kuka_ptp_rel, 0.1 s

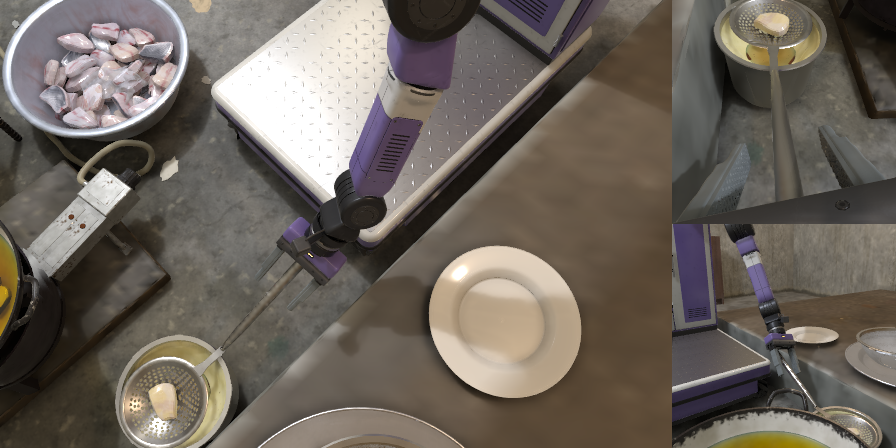R joints 69 -34 -39 48 -2 17 -51, 570 204 11, 66 -12 -74, 9 -97 23, 70. Torso joints 247. Camera 643 440 962, -23 -25 -94, -72 70 -1

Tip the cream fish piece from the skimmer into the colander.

PTP_REL {A1 0.08, A2 -0.03, A3 0.01, A4 -0.04, A5 -0.03, A6 0.04, A7 -0.07}
GRIP(30.0)
